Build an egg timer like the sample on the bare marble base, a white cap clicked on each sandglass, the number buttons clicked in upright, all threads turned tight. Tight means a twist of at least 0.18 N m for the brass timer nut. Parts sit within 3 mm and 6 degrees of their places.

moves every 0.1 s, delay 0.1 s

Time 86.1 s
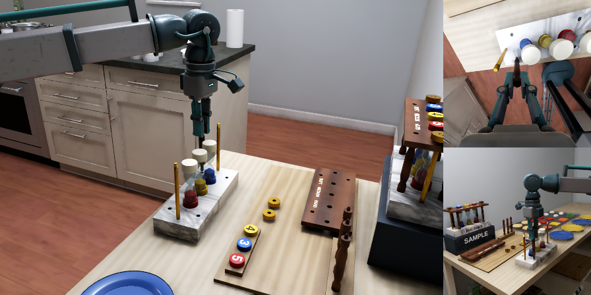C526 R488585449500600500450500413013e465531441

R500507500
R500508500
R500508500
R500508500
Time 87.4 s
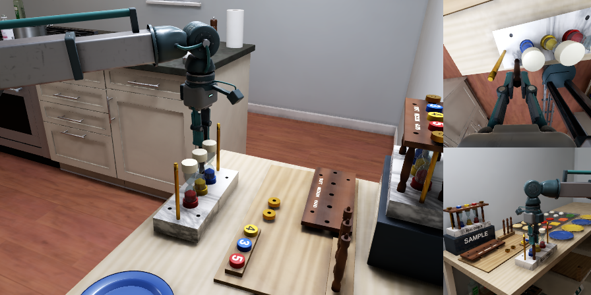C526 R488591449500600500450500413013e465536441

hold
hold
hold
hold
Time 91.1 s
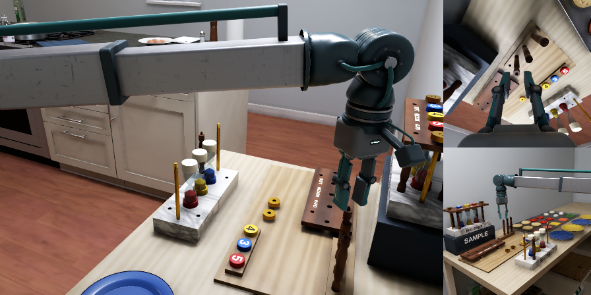C526 R554584377500600500407500464026e529530378

R500520501
R500517500
R500513500
hold
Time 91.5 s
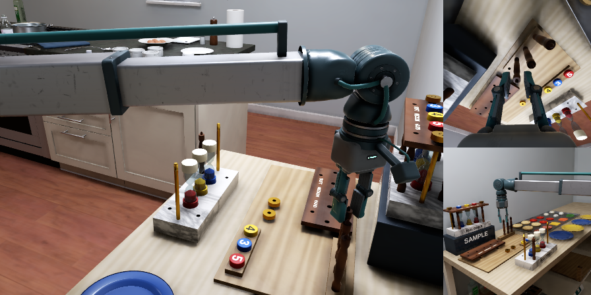C526 R554591377499600500407500464026e529535378

R500504500
hold
R500501500500500500474
R500500500
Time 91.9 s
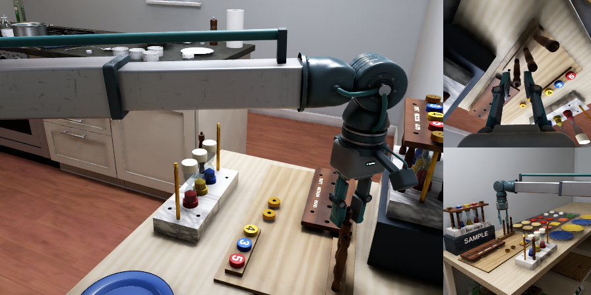C526 R554593377500600500407500464026e529537378

hold
hold
hold
hold
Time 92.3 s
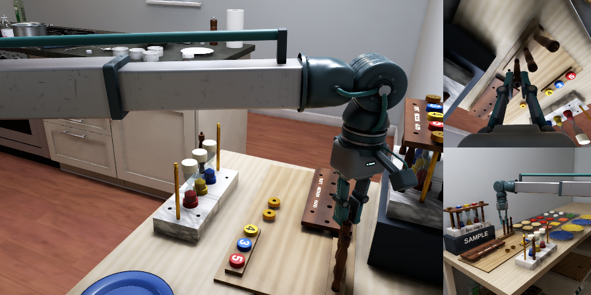C526 R554593377500600500407500464013e529537378

R500499500
R500493500
R500485500
R500469500
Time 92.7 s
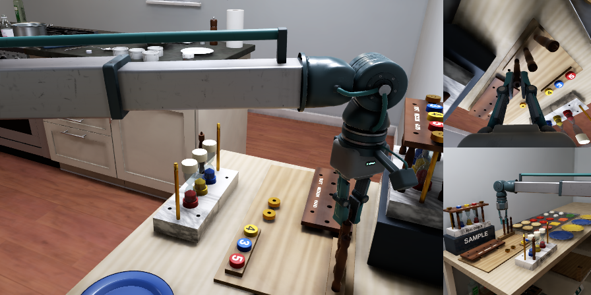C526 R554592377499600500407500464013e529537378

R499454500
R493441503500497500500
R485435506500494500500
R472439512500489500500
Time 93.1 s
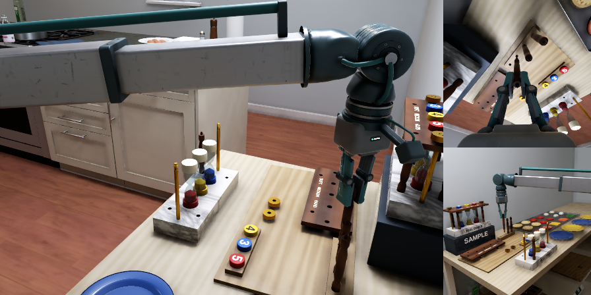C526 R553580377500600500407500464013e529526378

R460447517500485500500
R449461522500481500500
R441474526500478500500
R437486528500476500500
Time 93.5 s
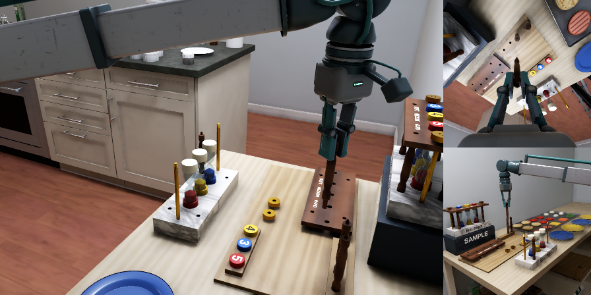C526 R543562381500600500413500451013e518510382

R435494528500476500500
R434498528500475500500
R434500528500475501500
R434500528500475501500
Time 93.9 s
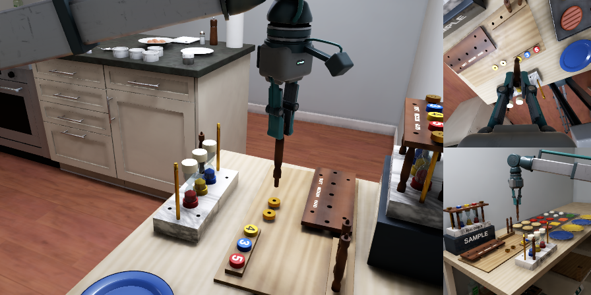C526 R522559390500600500429500430013e498507390

R434500528500475501500
R434500528500476500500
R434501528500476500500
R435505528500476500500
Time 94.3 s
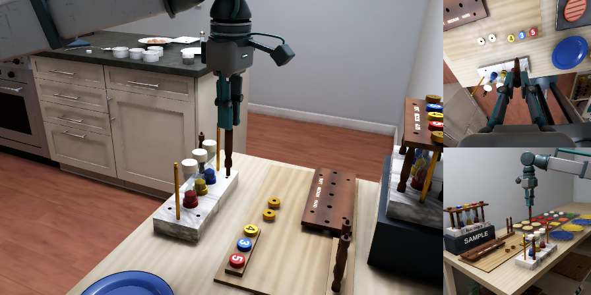C526 R501559399500600500451500413013e477508398

R437512527500476500500
R446527523500479501500
R457543518500483501500
R473555512
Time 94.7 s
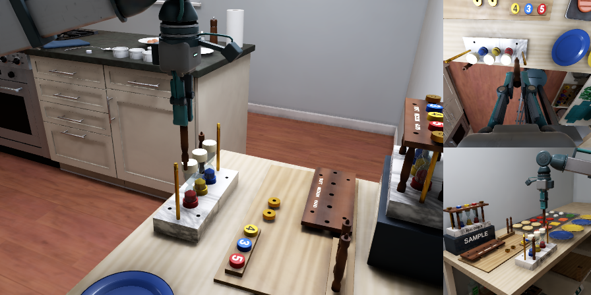C526 R481562407500600499475500403013e457512405

R485558506501494500500
R494549502
R498536501
R499521500500500500500
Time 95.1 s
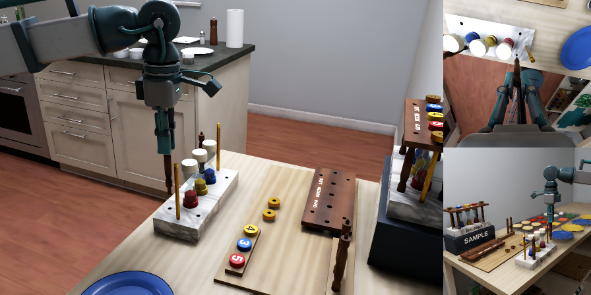C526 R474579410500600500485500401013e449526407

hold
R500503500
hold
hold
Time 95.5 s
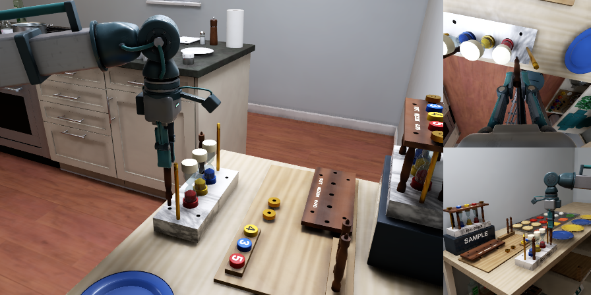C526 R474584410500600500485500401013e449531407

R500501500
R499503500
R499505500
R500507500
R500507500
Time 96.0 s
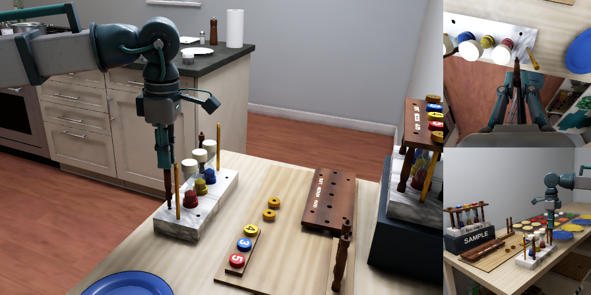C526 R473585410500600500485500401013e449532407

R500508500
R500508500
R500508500
R500507500
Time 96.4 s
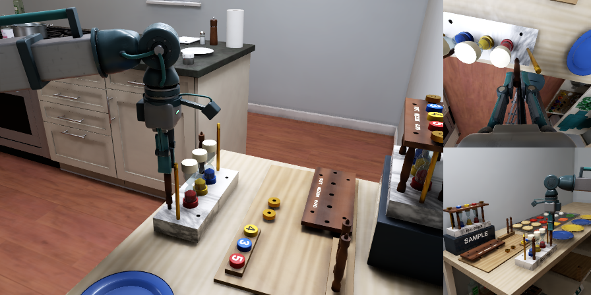C526 R474588410500600500485500401013e449534407

R500507500
R500507500
R500507500
hold
